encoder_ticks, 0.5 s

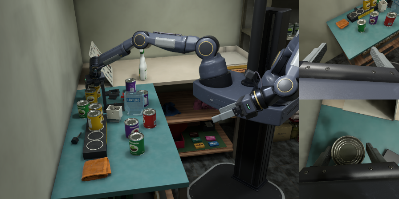R joints 59 69 4 31 131 -49 73, 357 -830 56, -16 -49 -86, -95 30 0, 83. L joints 18 21 0 121 69 43 26, 457 151 283, 44 -74 -51, -90 -37 -24, 110. Torso joints 561. Base. Camera 1189 619 766, -60 -67 -44, -73 68 -4
2719,2830,2094,2406,3533,1486,2883,83,2254,2287,2046,3426,2832,2537,2340,110,561,0,0,2048

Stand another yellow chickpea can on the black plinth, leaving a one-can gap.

2720,2838,2096,2401,3531,1491,2879,43,2254,2287,2046,3426,2832,2537,2340,110,561,0,0,2048
